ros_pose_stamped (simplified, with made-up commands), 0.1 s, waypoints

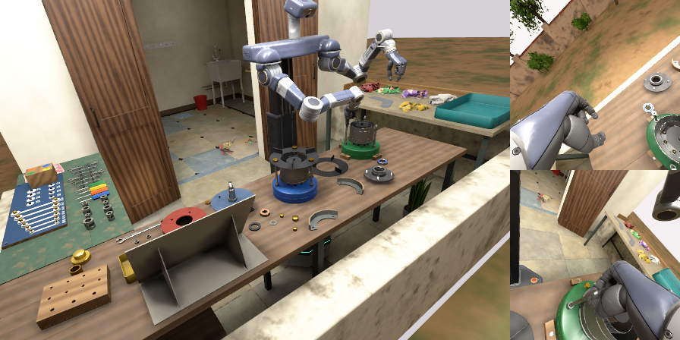R 246 201 190, -5 2 -100, -72 70 5, 0, tips 15 36 124, 16 56 125, 7 45 63, -10 43 56, -22 42 50. L 369 411 423, 0 0 -100, -100 9 0, 16, tips 15 -25 124, 15 -68 126, 6 -44 75, -10 -40 66, -22 -39 60. Base. Camera 1327 -1064 782, -77 44 -47, 54 84 -9
right_pose: {position: {x: 0.2460, y: 0.2011, z: 0.1897}, orientation: {x: 0.390, y: -0.921, z: -0.020, w: 0.020}}
right_gripper: {position: 0.0000}
right_thumb: {thumb_x: 0.0150, thumb_y: 0.0363, thumb_z: 0.1235}
right_index: {index_x: 0.0160, index_y: 0.0564, index_z: 0.1251}
right_middle: {middle_x: 0.0068, middle_y: 0.0447, middle_z: 0.0630}
right_ring: {ring_x: -0.0103, ring_y: 0.0432, ring_z: 0.0557}
right_little: {little_x: -0.0220, little_y: 0.0421, little_z: 0.0504}
left_pose: {position: {x: 0.3693, y: 0.4107, z: 0.4225}, orientation: {x: 0.675, y: -0.738, z: 0.000, w: 0.003}}
left_gripper: {position: 0.0161}
left_thumb: {thumb_x: 0.0147, thumb_y: -0.0250, thumb_z: 0.1241}
left_index: {index_x: 0.0154, index_y: -0.0685, index_z: 0.1256}
left_middle: {middle_x: 0.0063, middle_y: -0.0437, middle_z: 0.0745}
left_ring: {ring_x: -0.0099, ring_y: -0.0403, ring_z: 0.0662}
left_little: {little_x: -0.0215, little_y: -0.0388, little_z: 0.0597}
base: {forward: 0.0000, left: 0.0000, turn_left: 0.000}

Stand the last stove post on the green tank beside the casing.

right_pose: {position: {x: 0.2460, y: 0.2011, z: 0.1837}, orientation: {x: 0.389, y: -0.921, z: -0.020, w: 0.020}}
right_thumb: {thumb_x: 0.0159, thumb_y: 0.0463, thumb_z: 0.1200}
right_index: {index_x: 0.0179, index_y: 0.0466, index_z: 0.1218}
right_middle: {middle_x: 0.0068, middle_y: 0.0447, middle_z: 0.0629}
right_ring: {ring_x: -0.0097, ring_y: 0.0420, ring_z: 0.0561}
right_little: {little_x: -0.0216, little_y: 0.0421, little_z: 0.0504}
left_pose: {position: {x: 0.3693, y: 0.4100, z: 0.4226}, orientation: {x: 0.675, y: -0.738, z: -0.001, w: 0.002}}
left_gripper: {position: 0.0150}
left_thumb: {thumb_x: 0.0149, thumb_y: -0.0250, thumb_z: 0.1241}
left_index: {index_x: 0.0153, index_y: -0.0684, index_z: 0.1256}
left_middle: {middle_x: 0.0062, middle_y: -0.0430, middle_z: 0.0740}
left_ring: {ring_x: -0.0099, ring_y: -0.0403, ring_z: 0.0664}
left_little: {little_x: -0.0211, little_y: -0.0388, little_z: 0.0595}
base: {forward: 0.0000, left: -0.0004, turn_left: 0.000}
